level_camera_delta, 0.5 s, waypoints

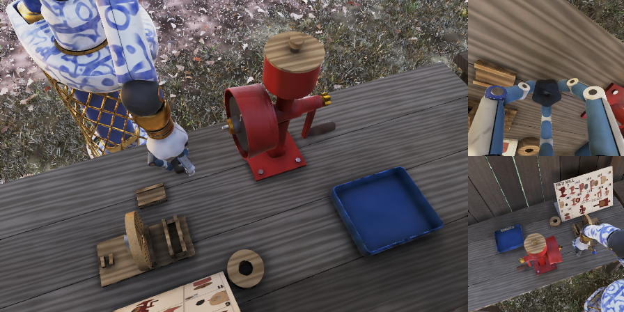R -139 675 412, 12 99 3, 96 -13 25, 39, tips 0 -26 145, 24 15 146, -24 15 146. Base. Camera 734, 0 84 54, 100 1 0

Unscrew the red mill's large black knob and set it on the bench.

R500539501496501514486t500528485i462481475m538481474
